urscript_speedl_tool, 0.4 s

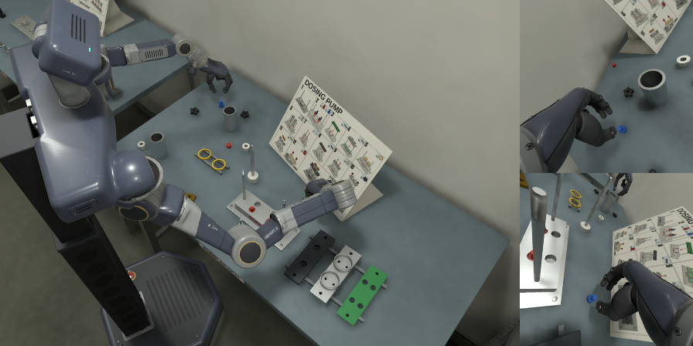R 171 1189 778, 0 100 0, -31 0 95, 28, tips 15 25 125, 24 69 125, 6 68 125, -10 41 66, -22 40 59. L -162 1161 1298, 1 100 -1, -99 1 -14, 24, tips 15 -28 125, 23 -67 126, 6 -67 126, -10 -40 66, -21 -39 60. Base. Camera 2123, 0 79 61, 100 0 0

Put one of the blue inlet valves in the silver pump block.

speedl(in_tool([0.000, 0.000, 0.000, 0.00, 0.00, 0.00]), a=5) # right
rq_move(180) # right
set_thumb([0.000, 0.000, 0.000]) # right
set_index([0.000, 0.000, 0.000]) # right
set_middle([0.000, 0.000, 0.000]) # right
set_ring([0.000, 0.000, 0.000]) # right
set_little([0.000, 0.000, 0.000]) # right
speedl(in_tool([-0.006, 0.006, 0.068, 0.00, 0.00, 0.00]), a=5) # left
rq_move(190) # left
set_thumb([0.000, 0.000, 0.000]) # left
set_index([0.000, 0.000, 0.000]) # left
set_middle([0.000, 0.000, 0.000]) # left
set_ring([0.000, 0.000, 0.000]) # left
set_little([0.000, 0.000, 0.000]) # left
set_base([0.000, 0.000, 0.000])
